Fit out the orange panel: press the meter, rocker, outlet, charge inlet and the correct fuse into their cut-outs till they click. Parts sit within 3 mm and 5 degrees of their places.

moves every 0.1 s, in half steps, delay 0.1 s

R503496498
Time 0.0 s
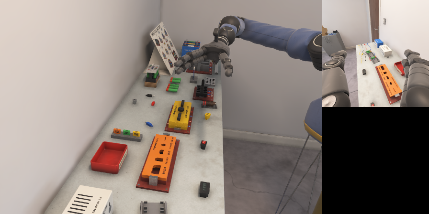C528 R538579473455523414413509548152t500408677i515590678m485590678e614577647

B501500495
B504499483
B508497467
B511496453
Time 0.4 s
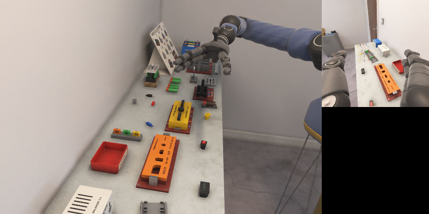C528 R537578479452523416415509551152t500408677i515590678m485590678e618577649

B513495442
R503498498 B515494434
B516494433
B515495436
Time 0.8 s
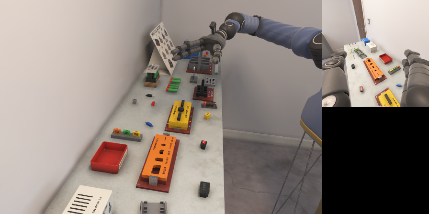C528 R535579510437523425425509566152t500408677i515590678m485590678e644577662

B513496443
B510496455
B507497470
B503499485
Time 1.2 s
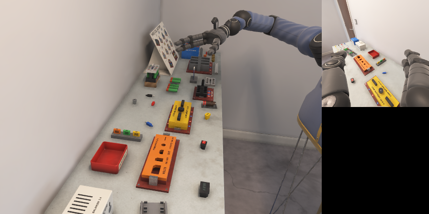C528 R539579538426523437437509577152t500408677i515590678m485590678e674577672

hold
hold
hold
hold
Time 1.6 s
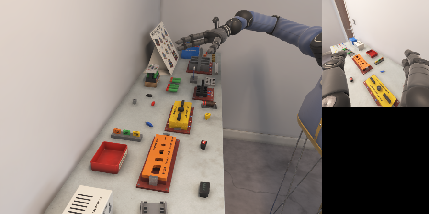C528 R539579539426523437437509577152t500408677i515590678m485590678e675577672

R502506476508500497500t500503500i500497500m500497500
R502512453514500492500t500512500i500489500m500489500
R500514447519500488500i500488500m500488500
R502512453522500486500t500510499i500489499m500489499
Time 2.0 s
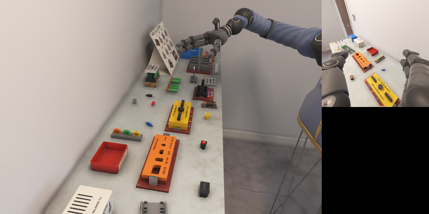C528 R539582532427532439438506578139t500418677i515580679m485580679e659585670

R504510456523500485500t500508499i500490499m500490499
R504510456525502483500t500507500i500489500m500489500
R503510458525502486500t500506500i500488500m500488500
R502506466523500487500t500506500i500488500m500488500
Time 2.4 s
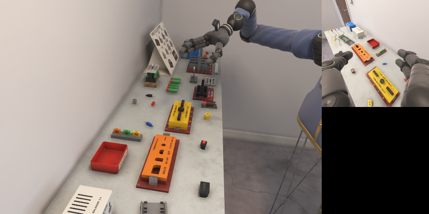C528 R539585523431549446438500579117t500427677i515567678m485567678e630586661

R502504473519500488500t500507500i500488500m500488500
R503502475516500488500t500508500i500488500m500488500
R503504475516500488500t500508500i500488500m500488500
R501504474519500488500t500509500i500488500m500488500
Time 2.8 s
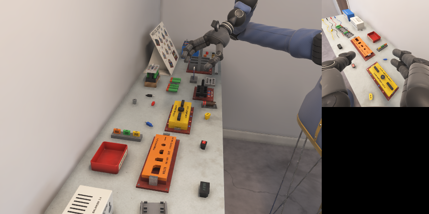C528 R539587518436560452437496578094t500436677i515553678m485553678e612580653

R502504473519500488500t500509500i500488500m500488500e435452461
R504504472517500489500t500510500i500488500m500488500
R503504475517500489500t500509500i500489500m500489500e466426476
R501506472517500489500t500511500i500495500m500495500e477400477
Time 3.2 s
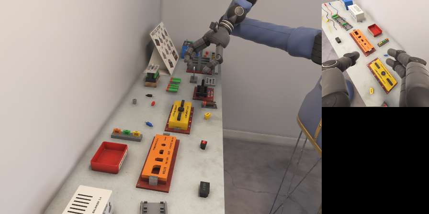C528 R539589513442571460437491577069t500447677i515539678m485539678e599568644

R503504470519500488500t500512500i500496500m500496500e474402472
R504508466519498488500t500512500e472408463
R502508463519496488500t500504499i500496499m500496499e472410456
R502508466520496487500t500517496i500485497m500485497e471416452
